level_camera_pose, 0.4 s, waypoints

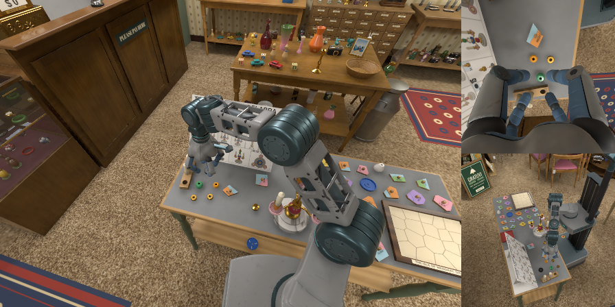R -95 627 460, 1 100 -1, -89 0 -45, 49, tips 0 -34 158, 34 0 158, 0 34 157, -34 0 157. Base. Head 8 50. Camera 789, 0 77 64, 100 0 0
R476657365501600499411500455049t500500500i500500500m500500500r500500500 B500500500 E500500

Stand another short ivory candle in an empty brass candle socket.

R450668381500600500420500440050t500500499 E499500
